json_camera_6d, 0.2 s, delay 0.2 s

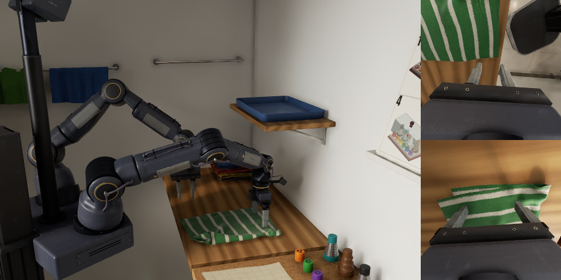R 193 300 1526, 1 96 27, 21 27 -94, 108. L -95 215 1521, 1 96 28, -97 7 -21, 40. Base. Camera 729, -1 -96 -27
{"right": {"position": [0.193, 0.300, 1.526], "rotation": [0.978, -0.062, 0.199, 0.208, 0.267, -0.941], "gripper": 0.108}, "left": {"position": [-0.095, 0.215, 1.521], "rotation": [0.223, 0.267, -0.937, -0.975, 0.070, -0.212], "gripper": 0.040}, "base": [0.000, 0.000, 0.000]}

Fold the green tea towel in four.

{"right": {"position": [0.189, 0.272, 1.527], "rotation": [1.000, -0.018, 0.017, 0.021, 0.275, -0.961], "gripper": 0.092}, "left": {"position": [-0.094, 0.230, 1.528], "rotation": [0.223, 0.267, -0.938, -0.975, 0.072, -0.212], "gripper": 0.040}, "base": [0.000, 0.000, 0.000]}
